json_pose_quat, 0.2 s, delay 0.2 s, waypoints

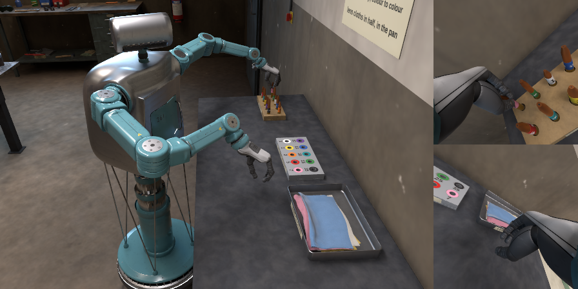R 571 -115 122, 7 0 -100, 100 0 7, 20, tips 15 29 124, 21 64 125, 4 64 125. L 381 758 97, 7 4 -100, -91 -41 -8, 4, tips 16 -35 123, 21 -50 125, 4 -57 125. Base. Camera 825 -1049 846, -35 78 -52, 92 39 -3
{"right": {"position": [0.571, -0.115, 0.122], "rotation": [0.024, 0.706, 0.707, 0.025], "gripper": 0.020, "thumb": [0.015, 0.029, 0.124], "index": [0.021, 0.064, 0.125], "middle": [0.004, 0.064, 0.125]}, "left": {"position": [0.381, 0.758, 0.097], "rotation": [0.035, -0.841, 0.540, -0.022], "gripper": 0.004, "thumb": [0.016, -0.035, 0.123], "index": [0.021, -0.050, 0.125], "middle": [0.004, -0.057, 0.125]}, "base": [0.000, 0.000, 0.000]}

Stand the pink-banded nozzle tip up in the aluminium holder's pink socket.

{"right": {"position": [0.571, -0.114, 0.122], "rotation": [0.029, 0.706, 0.707, 0.024], "gripper": 0.021, "middle": [0.004, 0.064, 0.126]}, "left": {"position": [0.381, 0.758, 0.120], "rotation": [0.034, -0.838, 0.544, -0.025], "gripper": 0.000, "thumb": [0.017, -0.048, 0.119], "index": [0.020, -0.044, 0.123], "middle": [0.005, -0.049, 0.122]}, "base": [0.000, -0.001, 0.000]}
